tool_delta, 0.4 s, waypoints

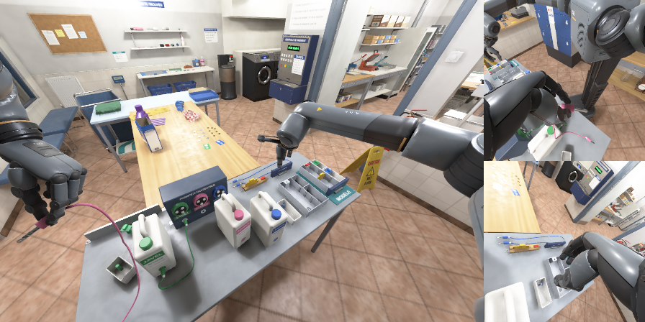R 158 419 514, 1 100 0, 28 0 96, 34, tips 17 22 124, 26 72 124, 6 72 124, -13 40 67. L -353 264 166, -15 86 -48, -98 -19 -3, 1, tips 14 -34 123, 24 -57 125, 6 -45 63, -14 -42 57. Base. Camera 1687, 0 63 77, 100 0 0

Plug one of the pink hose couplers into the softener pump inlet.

R500501500500500500499t500499499i500500500m500500500r500500499 L500420439493477518499t507479492i498521490m500500501r500500500 B500500500
